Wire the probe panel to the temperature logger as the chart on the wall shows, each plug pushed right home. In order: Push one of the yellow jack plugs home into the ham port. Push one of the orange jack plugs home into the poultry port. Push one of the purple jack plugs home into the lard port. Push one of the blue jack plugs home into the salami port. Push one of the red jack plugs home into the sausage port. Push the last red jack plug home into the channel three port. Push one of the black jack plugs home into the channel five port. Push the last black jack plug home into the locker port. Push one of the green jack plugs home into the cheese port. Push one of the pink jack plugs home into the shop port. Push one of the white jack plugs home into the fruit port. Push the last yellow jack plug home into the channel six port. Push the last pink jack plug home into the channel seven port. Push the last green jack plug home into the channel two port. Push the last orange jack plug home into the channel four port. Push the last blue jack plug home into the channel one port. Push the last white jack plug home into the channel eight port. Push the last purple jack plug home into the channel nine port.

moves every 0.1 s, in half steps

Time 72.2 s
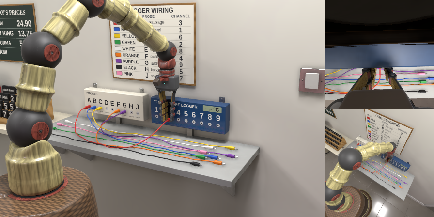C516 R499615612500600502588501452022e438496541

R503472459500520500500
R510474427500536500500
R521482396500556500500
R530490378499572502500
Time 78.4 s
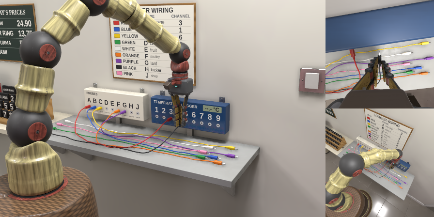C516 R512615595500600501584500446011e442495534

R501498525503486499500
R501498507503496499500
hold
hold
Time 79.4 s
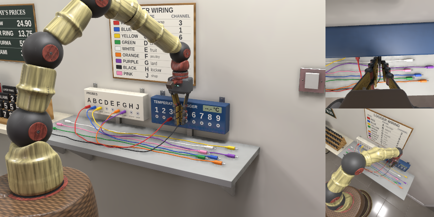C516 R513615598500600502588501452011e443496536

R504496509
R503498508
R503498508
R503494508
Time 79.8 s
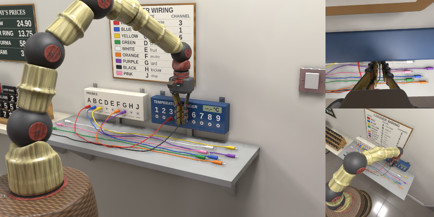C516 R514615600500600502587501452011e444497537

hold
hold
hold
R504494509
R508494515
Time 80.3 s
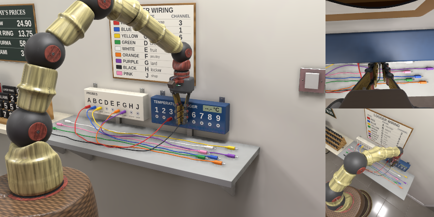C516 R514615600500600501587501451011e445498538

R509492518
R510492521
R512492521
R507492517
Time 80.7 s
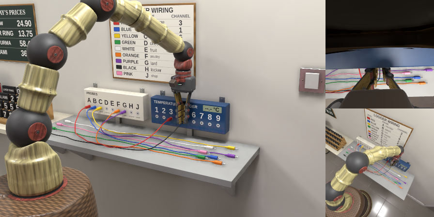C516 R515615602499600500588501452011e446500540

hold
hold
R504494509
R499496502504500496511
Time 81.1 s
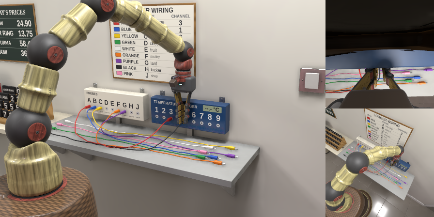C516 R515615602499600500588501452011e446500540

hold
hold
hold
hold
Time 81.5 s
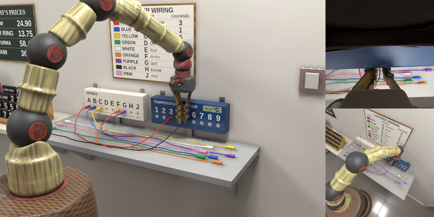C516 R515615603500600501588500452014e445499539

R496496498
hold
hold
hold
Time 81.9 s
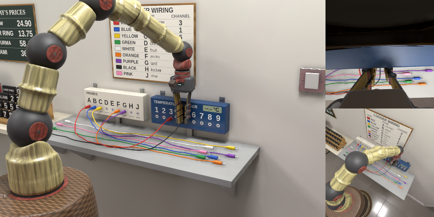C516 R515615603501600501588500452022e445499539

hold
hold
R496486500
R488476501500498500500
R467470504500490500500
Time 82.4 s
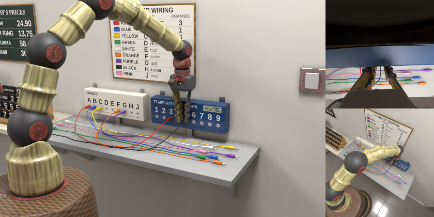C516 R514613603501600501588500452022e444498538

R439476510500482500500
R406484518500474500500
R381492523500466500500
R368494526500462500500
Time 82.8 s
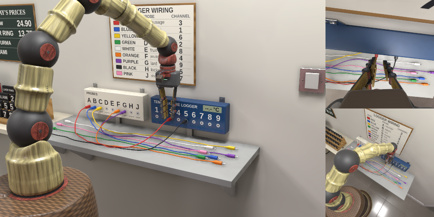C516 R497610606501600502595500469022e434493536

R367496525499462502500
R367498525499462502500
R367498525499462502500
R367496525501460503500
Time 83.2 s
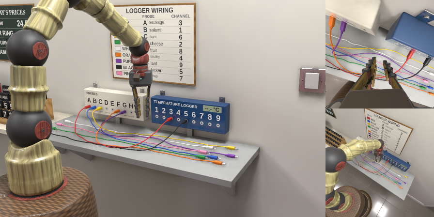C516 R473610611501600501600499492022e421488534

R367496525501460503500
R368496523501462503500
R368498523499462502500
R367496525498460504500
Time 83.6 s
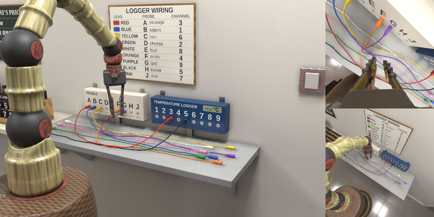C516 R441610617501600501597498524022e410486532

R367498525500460504500
R368496526501462503500
R369496524501462503500
R369496524500462504500
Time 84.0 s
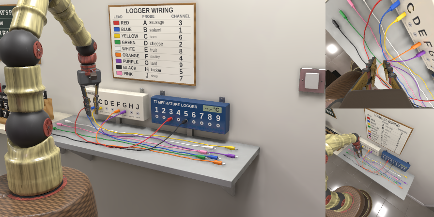C516 R413610623501600500586499550022e402486534

R369498524500462504500
R368498526499460502500
R367500525499460502500
R367508525501462503500
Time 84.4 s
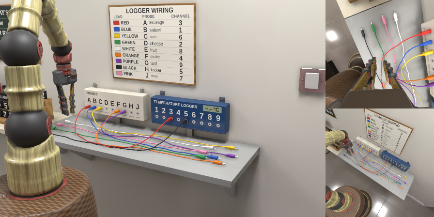C516 R386610628501600500569500573022e393488538

R372524523500464504500
R394554520500468504500
R419576515501474503500
R452572507501484503500
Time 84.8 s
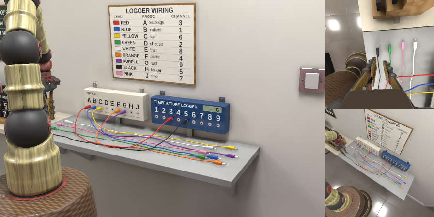C516 R363621633501600499550501587022e384494548

R479548503
R495522497
hold
R501496498
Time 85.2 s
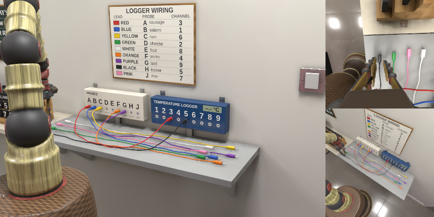C516 R360628633500600499548501588022e382496551

hold
hold
hold
hold
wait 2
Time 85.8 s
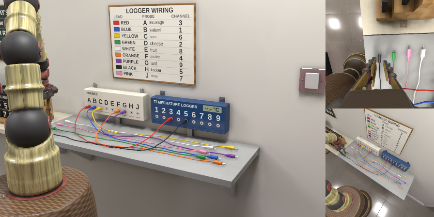C516 R360628633499600499548501588022e382497551

hold
R504496497
hold
R502496496
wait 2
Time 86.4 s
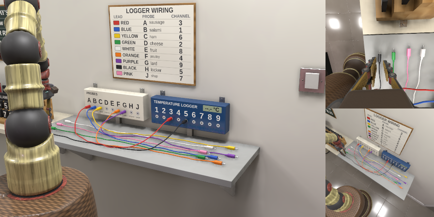C516 R360628633499600499548501588022e382496551

R502498496500504500500
R501498494500510500500
R501506494500512500500
R501516494500508500500
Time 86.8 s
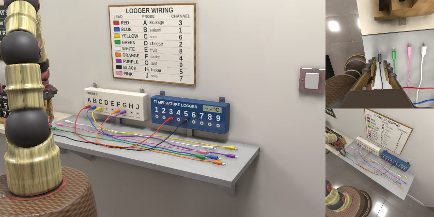C516 R360629633499600499553501585022e382497551

R502526496500504500500
R501528498
R501520498
R502510496
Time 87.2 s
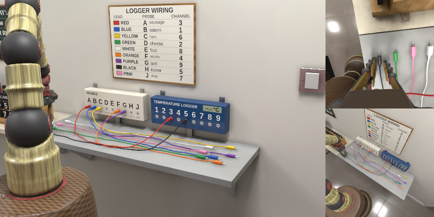C516 R360634633500600499554501584022e382499554

R502502496
hold
hold
R502502496500500500478
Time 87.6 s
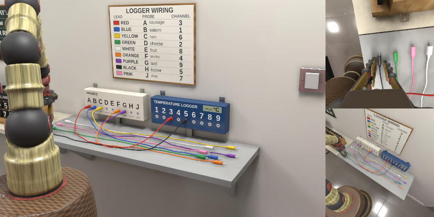C516 R360634633500600500554500584022e382499554

hold
R500502496
hold
hold
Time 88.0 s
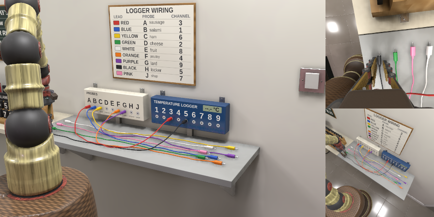C516 R360635633500600500554500584020e382499554

hold
hold
hold
hold
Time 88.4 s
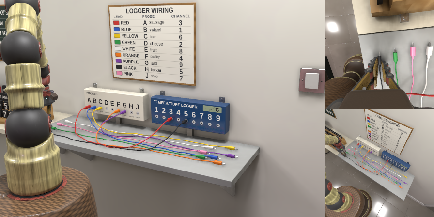C516 R360635633500600500554500584011e382499554

hold
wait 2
R503482495
R509460496500504500500
R532424498500516500500
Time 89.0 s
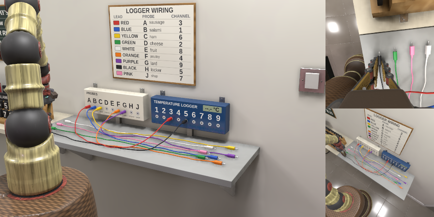C516 R361632633500600500555500584011e382497552

R560404496500528500500
R592402495500542500500
R614418495500554500500
R628450495498562499500
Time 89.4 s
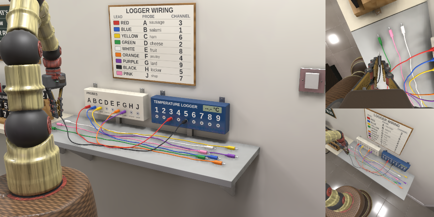C516 R375615632499600501573500569011e391490542

R631478497499564497500
R631494497499564497500
R632498495501562498500
R633498493501562498500
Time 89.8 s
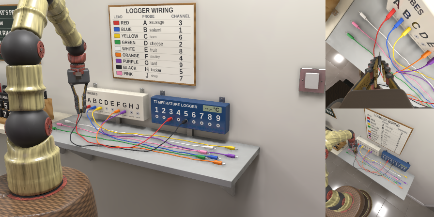C516 R405611632499600501597501524011e400489541

R633498493501564498500
R632496495499564497500
R631498494499562497500
R622500494501558498500
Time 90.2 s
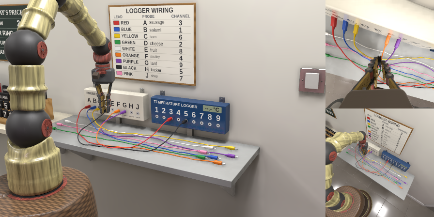C516 R429611631499600501599501485011e410490542

R607506496501552498500
R578516501500536496500
R551528505500522496500
R525524508
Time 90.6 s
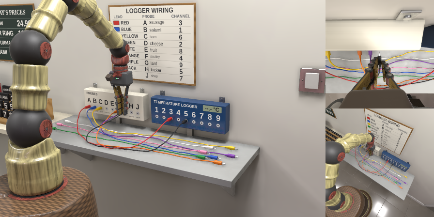C516 R450614632500600501588500453011e417493546

R511512505
R504500502
hold
hold
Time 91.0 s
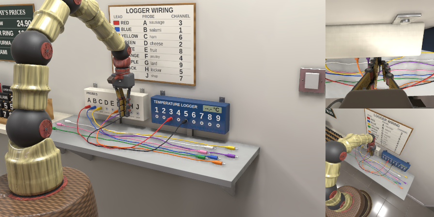C516 R451616633501600502588500452011e418494547

hold
hold
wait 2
R504496502
R505496507
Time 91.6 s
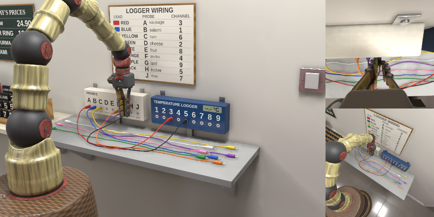C516 R452616633501600502588500452011e418494547

R506496510
R505498507
R505498507
R504496506502500501500
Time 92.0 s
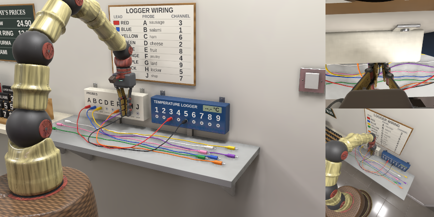C516 R452616635501600501588500452011e418495549

R504496504
hold
hold
hold
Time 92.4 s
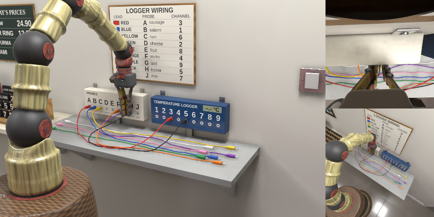C516 R453616636500600502588500452011e419495550

R504496504
R508494511
R512494517
R514492521
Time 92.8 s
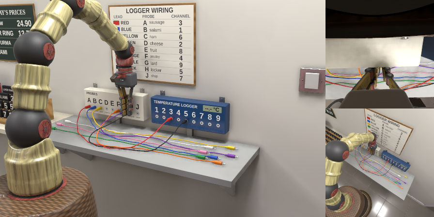C516 R454616637500600500588500452011e420496551

R514492521
R512492517
hold
R512492517
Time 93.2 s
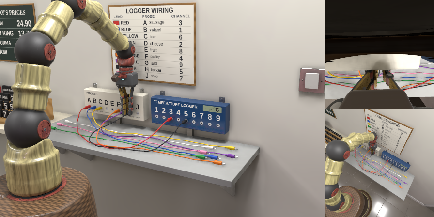C516 R454616637499600499588500452011e420498553

hold
hold
R505494507
R502496501506500496511
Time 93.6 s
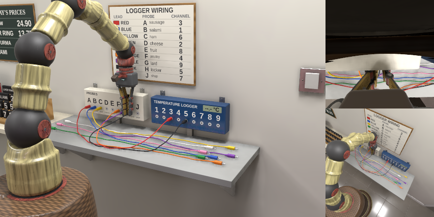C516 R454616637499600499588500452011e420498553

R501496498
hold
hold
hold
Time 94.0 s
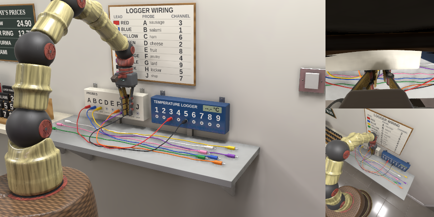C516 R454616637500600501588500452013e420497552

hold
hold
hold
hold
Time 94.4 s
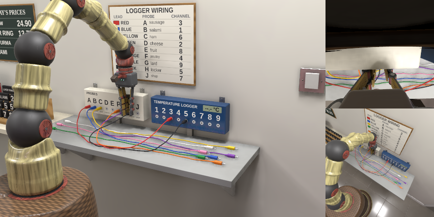C516 R454616637501600501588500452022e419496551

hold
hold
R500486496
R496476494
R487470489500496500500
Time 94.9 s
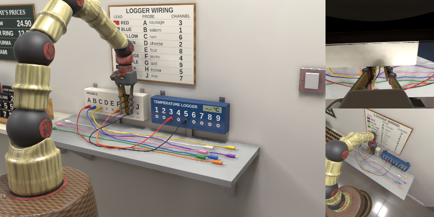C516 R453613637501600501588500452022e419495550

R473476487500490500500
R445484490500476500500
R417492496500460500500
R391496503500446500500
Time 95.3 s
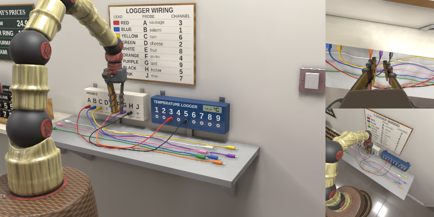C516 R440611636501600502596500472022e414492546

R377496508499438502500
R372496510499436502500
R372496510499436502500
R370498509499434502500
